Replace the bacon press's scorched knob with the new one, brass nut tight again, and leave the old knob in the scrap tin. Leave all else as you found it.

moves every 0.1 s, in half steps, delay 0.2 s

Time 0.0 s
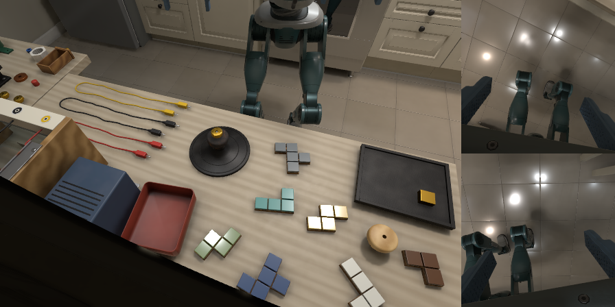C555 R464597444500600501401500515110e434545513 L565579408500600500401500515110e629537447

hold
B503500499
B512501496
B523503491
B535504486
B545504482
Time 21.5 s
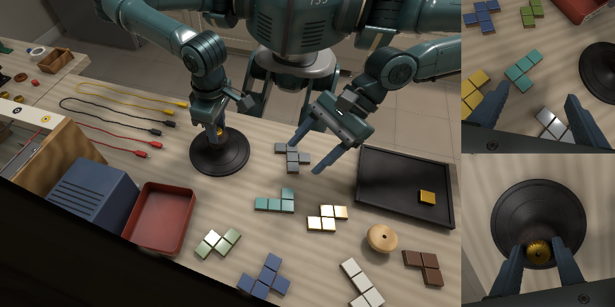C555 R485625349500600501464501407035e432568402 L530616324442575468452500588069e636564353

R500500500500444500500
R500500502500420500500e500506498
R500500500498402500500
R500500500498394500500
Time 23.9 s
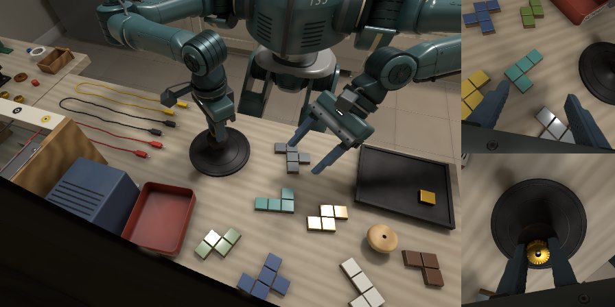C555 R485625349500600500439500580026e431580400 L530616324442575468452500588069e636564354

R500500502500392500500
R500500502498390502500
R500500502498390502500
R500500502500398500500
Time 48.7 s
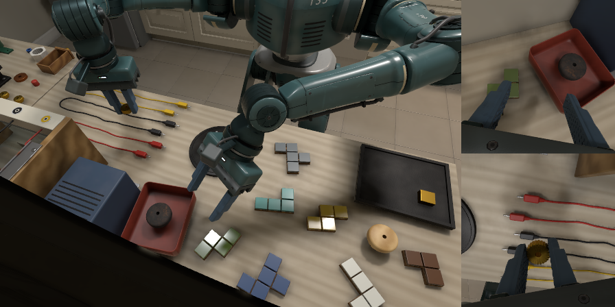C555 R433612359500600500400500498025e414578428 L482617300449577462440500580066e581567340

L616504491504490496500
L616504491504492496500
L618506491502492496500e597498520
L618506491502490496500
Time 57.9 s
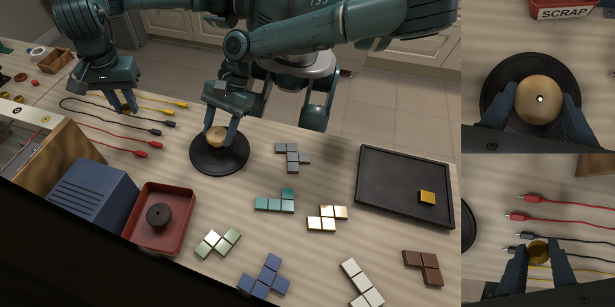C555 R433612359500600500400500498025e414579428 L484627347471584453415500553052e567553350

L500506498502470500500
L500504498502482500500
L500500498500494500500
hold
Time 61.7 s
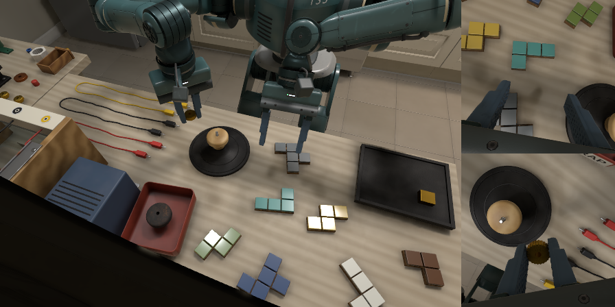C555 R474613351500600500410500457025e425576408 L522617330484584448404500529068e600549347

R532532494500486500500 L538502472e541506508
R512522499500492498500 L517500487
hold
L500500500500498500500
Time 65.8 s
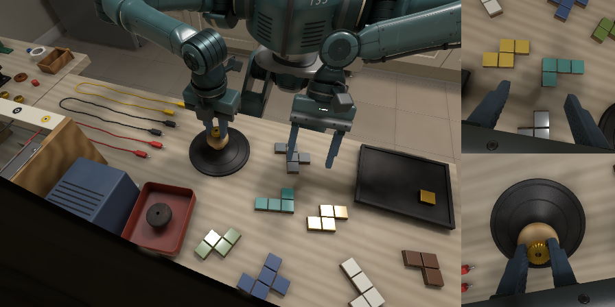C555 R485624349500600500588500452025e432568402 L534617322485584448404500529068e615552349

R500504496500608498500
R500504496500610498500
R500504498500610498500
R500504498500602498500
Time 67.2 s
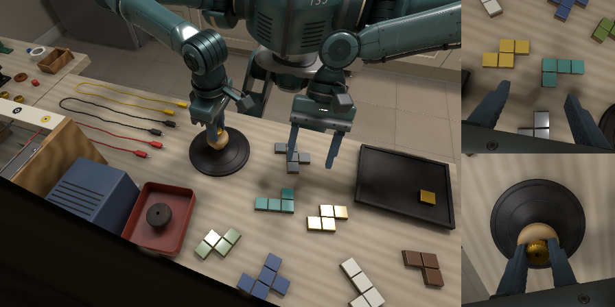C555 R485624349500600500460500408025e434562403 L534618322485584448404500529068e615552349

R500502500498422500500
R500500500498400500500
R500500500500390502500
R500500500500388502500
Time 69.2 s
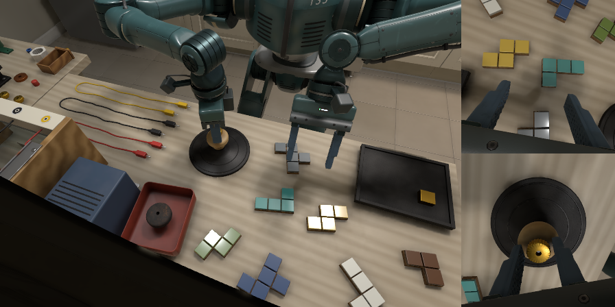C555 R485624349500600501482499598035e431576401 L534617322485584448404500528068e615552349

R500500500500388500500
R500500500500386502500
R500500500500386502500
R500500500500394500500e502502498
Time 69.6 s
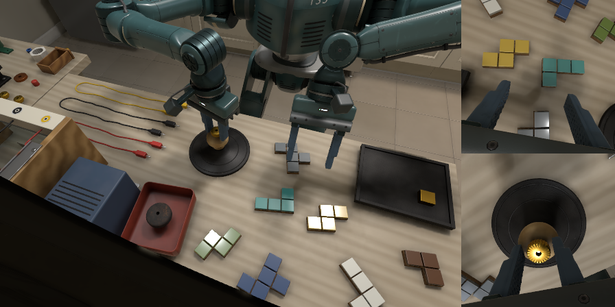C555 R485624349500600500416500554035e431578400 L534618322485584448404500529068e615552349

R500500500500434500500
R500498500500476500500
R500500500500496500500
R500500500
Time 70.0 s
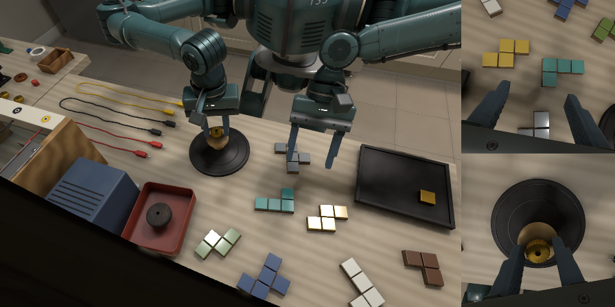C555 R485624349500600500400500496035e431579400 L534618322485584448404500529068e615552349

R500500500500502500465
R500500500500512500500
R500500500500528500500
R500500502500556500500
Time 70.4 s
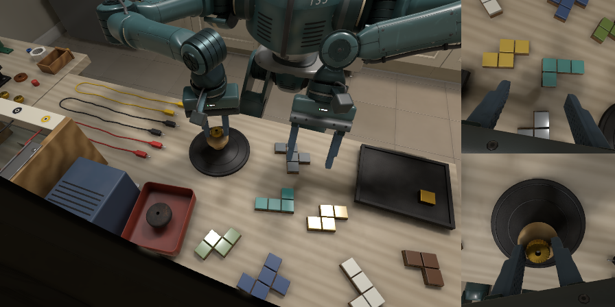C555 R485624349500600500400500497029e431579400 L534617322485584448404500529068e615552349

R500500502500580500500
R500500502500596500500
R500500502500604498500
R500500500500608498500
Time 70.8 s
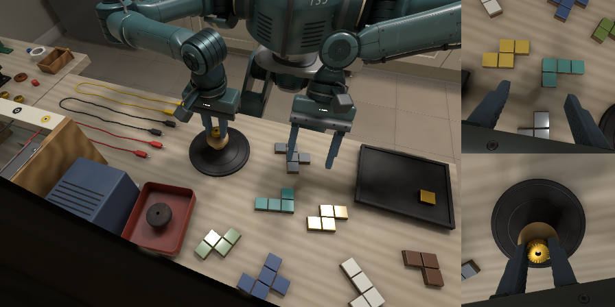C555 R485624349500600500409500541026e431579400 L534618322485584448404500529068e615552349

R502500500500608498500e500484504
R502500500500608498500
R502500500500608498500
R502500500500606498500
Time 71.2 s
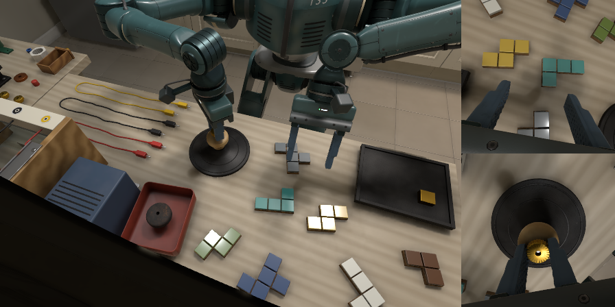C555 R485624349500600500464500593026e431577400 L534618322485584448404500529068e615552349

R502500500500606498500
R502500500500608498500
R502500500500608498500
R502500498500608498500e500486504
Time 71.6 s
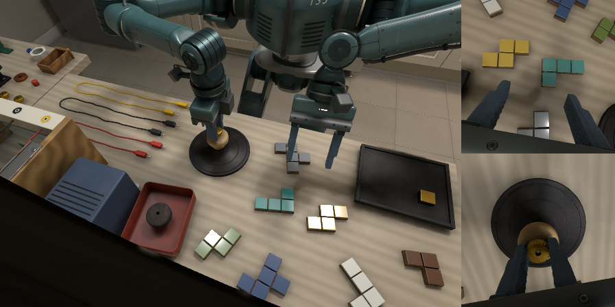C555 R485624349500600500541500591026e431575401 L534618322485584448404500529068e615552349

R502500498500608498500
R502500498500606498500
R502500498500606498500
R502500498500608498500
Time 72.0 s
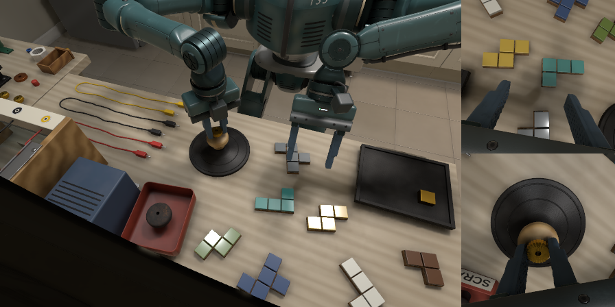C555 R485624349500600500594500535026e431572402 L534617322485584448404500529068e615552349

R502500498500608498500e504480504
R502500498500608498500
R502500498500608498500
R502500498498606498500
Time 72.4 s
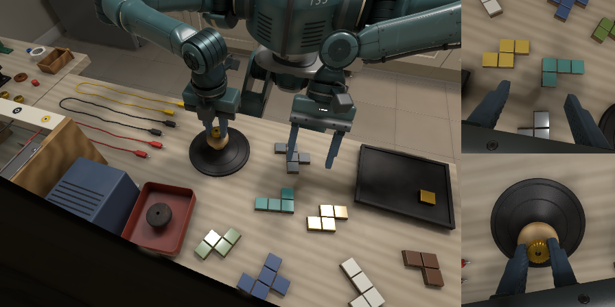C555 R485624349500600500591500459026e432569402 L534618322485584448404500529068e615552349

R500500498498606498500
R500500498500608498500
R500500498500608498500
R500500498500608500500
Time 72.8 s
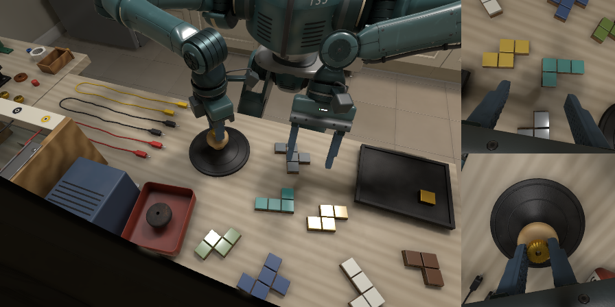C555 R485624349500600500536500407026e432566403 L534618322485584448404500529068e615552349

R500500500500600500500e506480504
R500500500500564500500
R500500500500524500500
hold
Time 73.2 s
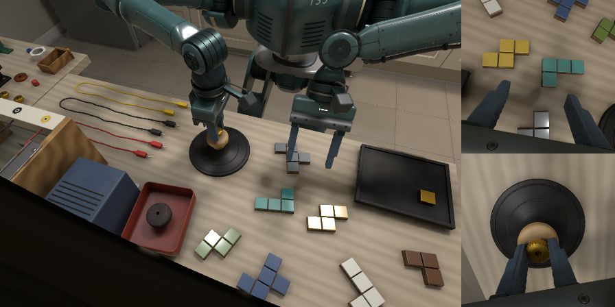C555 R485624349499600500464500407026e433563403 L534617322485584448404500529068e615552349

hold
R500500500500476500510
R500500500500450500500
R500500500500422500500
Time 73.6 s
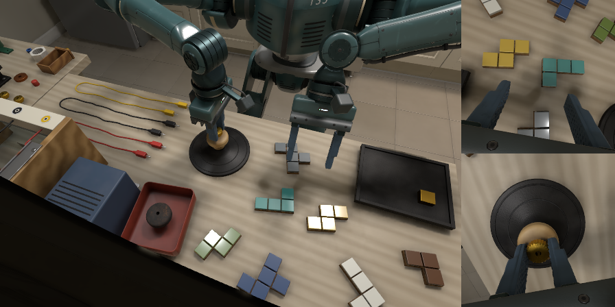C555 R485624349499600500461500408026e434562403 L534618322485584448404500529068e615552349

R500500500500400500500
R500500500498390500500
R500500500498388500500e496512498
R500500500500386502500
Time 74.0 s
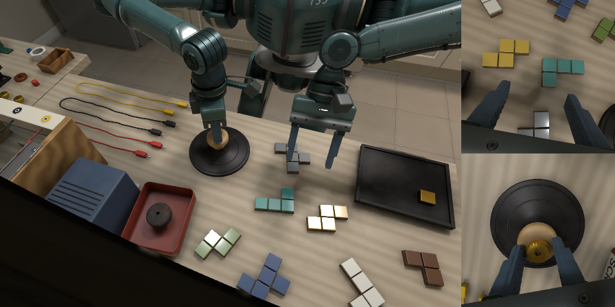C555 R485624349500600500522500402036e433565403 L534618322485584448404500529068e615552349

R500500500500386502500
R500500500500388500500
R500500500498388500500
R500500500498388502500
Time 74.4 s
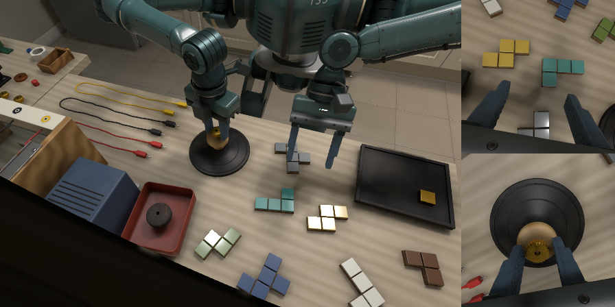C555 R485624349500600500587500450036e432568402 L534618322485584448404500529068e615552349

R500500500500388502500
R500502500500388500500e500508498
R500500500500386500500
R500500500500386500500
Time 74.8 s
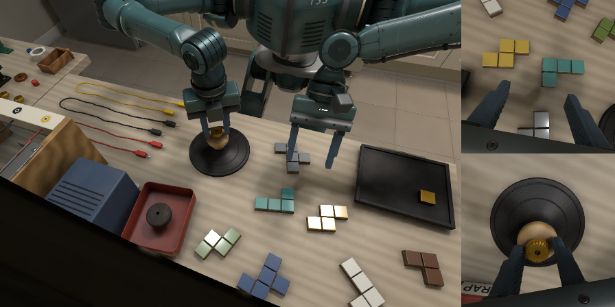C555 R485624349500600500596500529036e431572402 L534618322485584448404500529068e615552349

R500500500500388502500
R500500500498388502500
R500500500500388500500
R500500500500388500500
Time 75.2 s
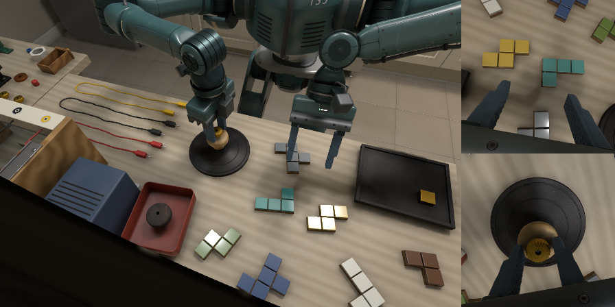C555 R485624349500600500543500590036e431574401 L534618322485584448404500529068e615552349

R500500500500386500500e500506498
R500500500500386500500
R500500500500388502500
R500502500500388502500
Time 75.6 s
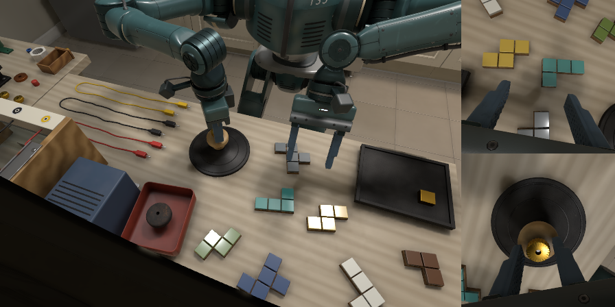C555 R485624349500600501463500593036e431577401 L534617322485584448404500528068e615552349

R500500500500388500500
R500500500500388500500
R498500500498394500500e500502500
R500500500500432500500
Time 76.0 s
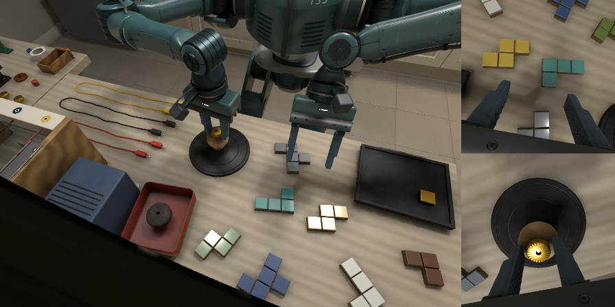C555 R485624349500600501407500536036e431579400 L534618322485584448404500529068e615552349

R500500500500474500500
hold
hold
R500500500500512500465
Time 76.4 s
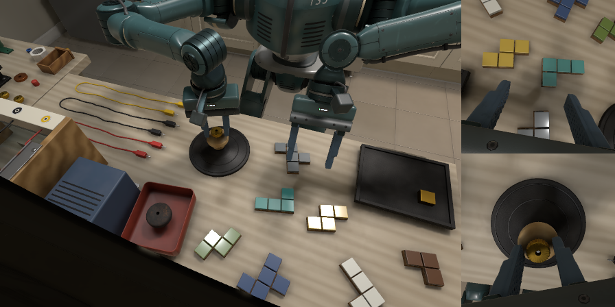C555 R485624349500600500400500496036e431580400 L534618322485584448404500529068e615552349

R500500500500528500500
R500500500500556500500
R500500500500582500500
R500500500500598500500
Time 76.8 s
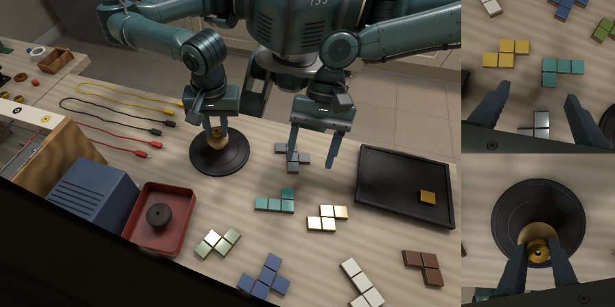C555 R485624349500600500401500510026e431579400 L534618322485584448404500529068e615552349

R500500500500604500500
R500500500500606498500
R500500500500608498500e500484504
R500500500500608498500
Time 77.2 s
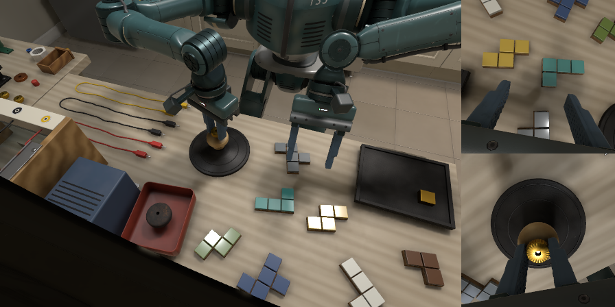C555 R485624349500600500432500573026e431578400 L534618322485584448404500529068e615552349

R502500500500608498500
R502500500500608498500
R502500500500606498500
R502500500500606498500
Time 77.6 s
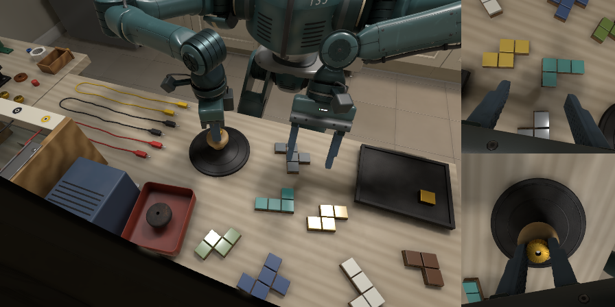C555 R485624349500600500504500600026e431576401 L534618322485584448404500529068e615552349

R502498500500608498500
R502498500500608498500
R502498500500606498500e502482504
R502498498500606498500
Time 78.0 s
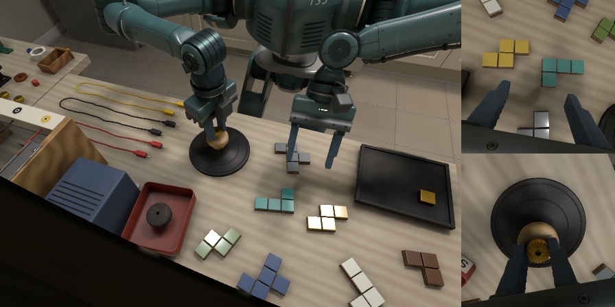C555 R485624349500600500573500568026e431574401 L534618322485584448404500529068e615552349

R502498498500608498500
R502498498500608498500
R502498498500608498500
R502498498500608498500
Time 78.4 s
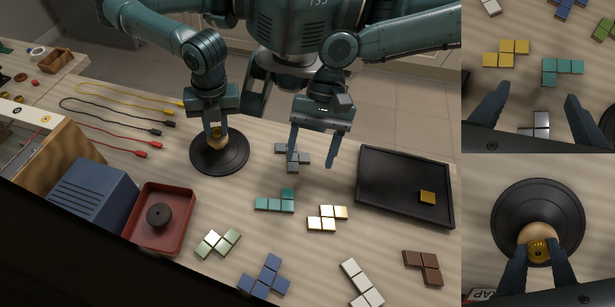C555 R485624349500600500600500497026e431571402 L534617322485584448404500529068e615552349

R502498498500606498500e502482504
R502498498500606498500
R502498498498608498500
R502498498498608498500
